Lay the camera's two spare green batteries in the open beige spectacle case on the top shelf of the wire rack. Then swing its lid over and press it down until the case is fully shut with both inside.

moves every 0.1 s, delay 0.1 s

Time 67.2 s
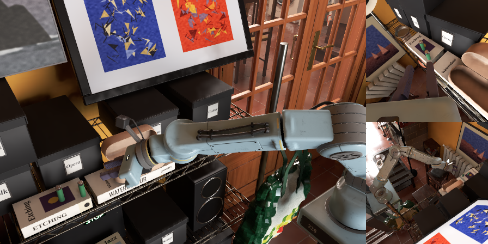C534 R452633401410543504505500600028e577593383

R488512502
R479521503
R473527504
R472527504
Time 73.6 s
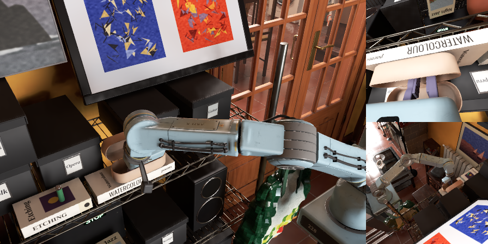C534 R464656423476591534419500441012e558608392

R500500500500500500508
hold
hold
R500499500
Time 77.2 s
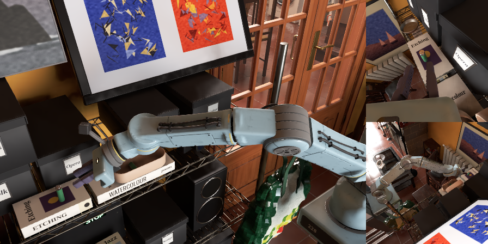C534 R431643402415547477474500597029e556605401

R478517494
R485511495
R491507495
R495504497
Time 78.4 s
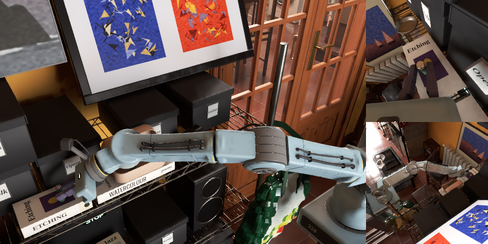C534 R422651399415547477474499596014e547620402

hold
hold
hold
hold
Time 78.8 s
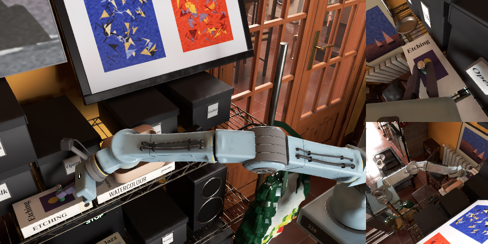C534 R422651399415547477474500596013e547620402

R502493500
R505485501501499499500
R514476504506494497500
R522474507513487495500
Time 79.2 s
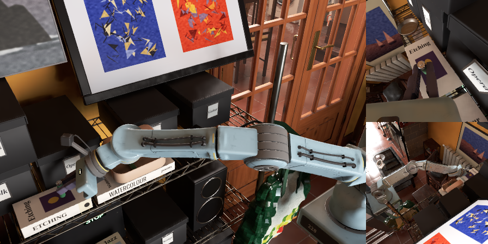C534 R423647399416548476472498596013e547618402

R526479509518482494500
R527490509522480492500
R526497510523479491500
R527499511523478491500
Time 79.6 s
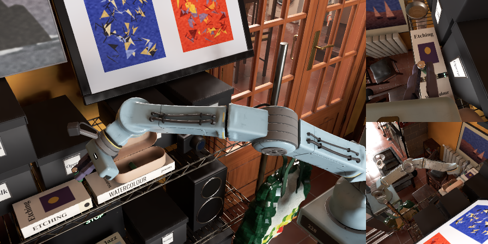C534 R434639403428564471446476581013e552609405

R526500512523478491500
R526501511523478491500
R526501512523478491500
R525501513523478491500
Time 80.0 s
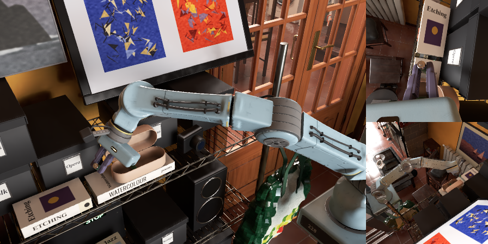C534 R446639408447581475421462548013e554605408

R524501514523479492500
R525502514523479492500
R525502515523479491500
R524502516523478491500
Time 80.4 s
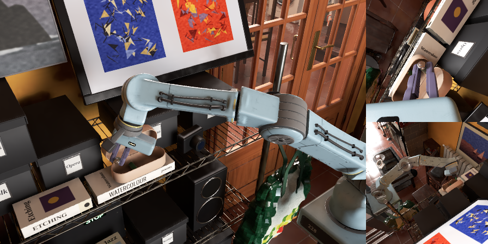C534 R457639414463592491407463506013e556602407

R523502516523478492500
R523502516523478492500
R522504517523479492500
R520506518523480492500
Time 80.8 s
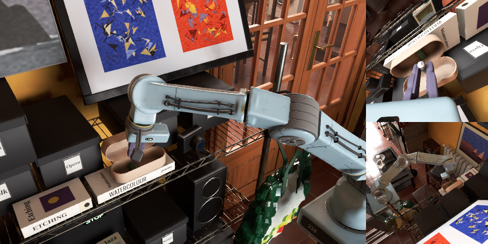C534 R467640422474596513409479465013e560599402

R516509516519483493500
R511512513514487495500
R505512509508493497500
R501508503503498499500
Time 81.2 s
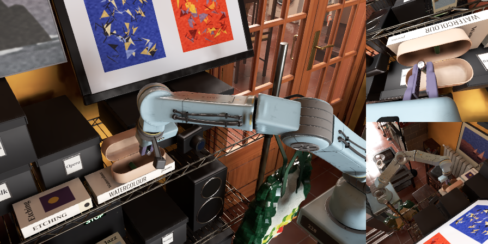C534 R473644428477592531418499442013e565598395

R499505501
hold
R500500500
hold
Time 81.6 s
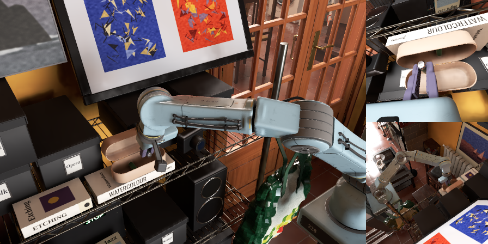C534 R473646428477592532419500442013e565598394

R500501500
R500505500500499500500
R499509501
R499512501501499500500
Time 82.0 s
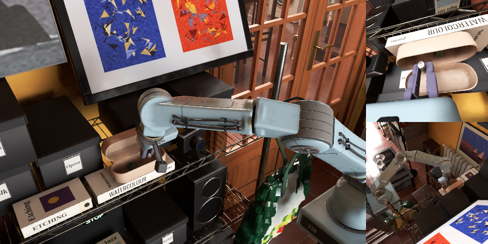C534 R473647429477592531419500441013e565598394

R499514502502500501500
R500515501503500503500e501508486
R500515500505500504500e502508483
R500511499505500503500
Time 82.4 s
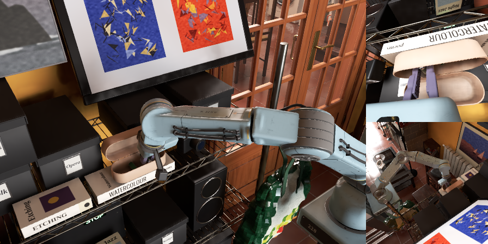C534 R472653429474590534419500441013e564601391

R500507500503500502500
R500504501
hold
hold
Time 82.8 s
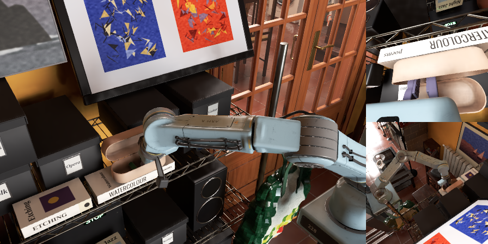C534 R472656429472588538419500441013e565602387

hold
R500499500500500500510
R500499500500500500507
R500500500
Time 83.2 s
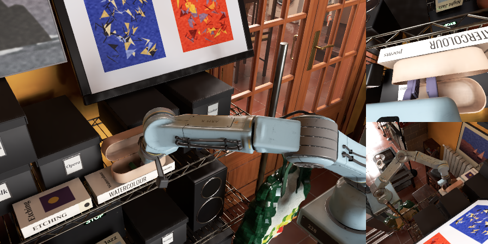C534 R472656429472588538419500441016e565602387

hold
R500496499
R501488498
R501476497499501500500
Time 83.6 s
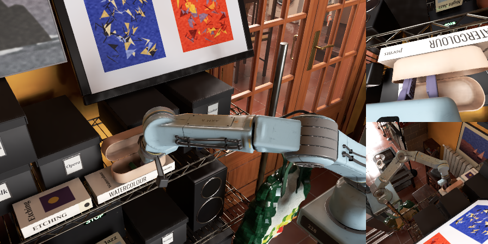C534 R472655429472588538419500441020e565602387

R501462496498502500500
R501454496494508501500
R500455497486518502500
R498462497481524502534
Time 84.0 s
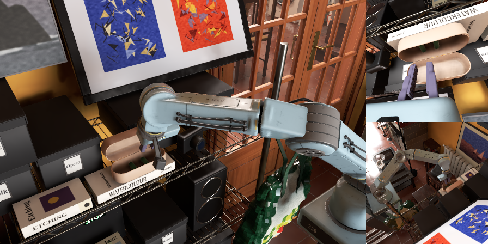C534 R473638427474590534414495449020e567598392

R497469499479526503500
R496476500479527503500
R495482503479527503500
R492488505478527503500
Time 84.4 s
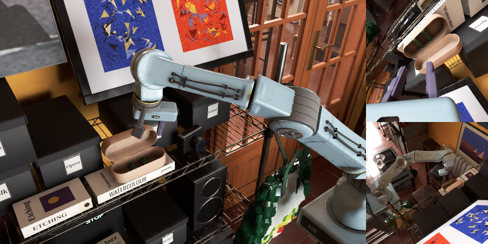C534 R472625427480597515402481490048e561597406

R490492507478527503500
R487498511478527503500
R485503513478527503500
R484508515478527503500
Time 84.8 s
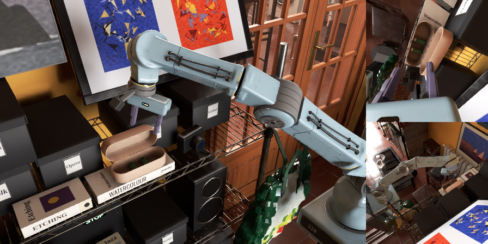C534 R467622431477597492409481536054e556600420

R482512518479527504500
R482513519481525504500
R485512516484521503500
R489510512487516502500
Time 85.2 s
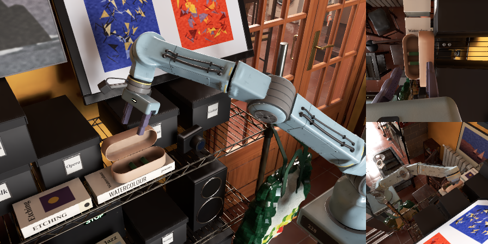C534 R460627438465590475431494572054e554601428

R493506508492510501500
R496503505496505501500
hold
hold
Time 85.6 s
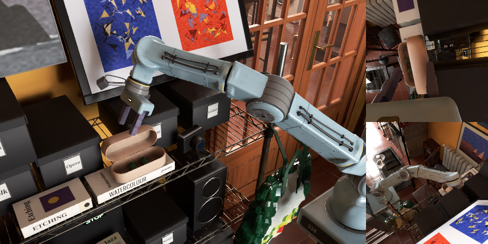C534 R457630441460587470441501581054e553602430

hold
hold
R498506498500501500500
R496512496
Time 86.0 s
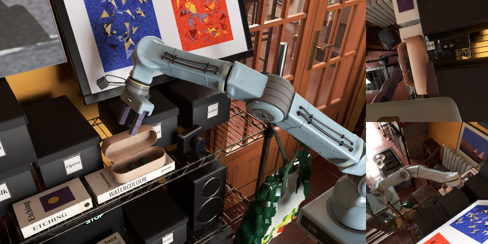C534 R457630441460587470441501581054e553602430

R495516494500501500500
R496516495500501500500
R497512496
R499507497500500500480
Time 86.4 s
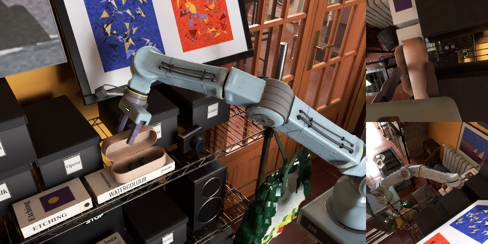C534 R455636439459587471443501582054e552603427

hold
R500500499
hold
R500500500501500500494
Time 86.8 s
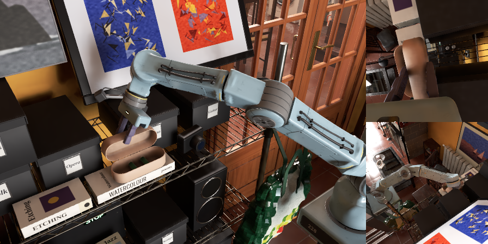C534 R455637438459587471443501582036e552603426

R501499498505500503500
R503497496509500506500
R505496493515501510500
R506495492519501513500
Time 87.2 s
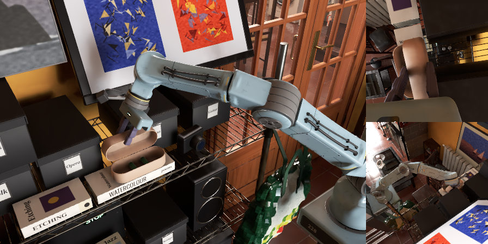C534 R456636437454586479443489581036e555601421

R508496490522500515500
R508497489524500516500
R509498488525501516500
R509500488524501516500
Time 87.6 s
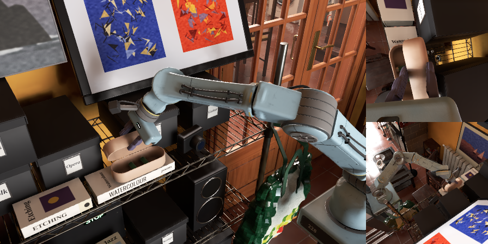C534 R459634432434575506450450571036e566594399

R508501489522500515500
R508502490520500513500
R506502493515501510500
R504502496509501506513
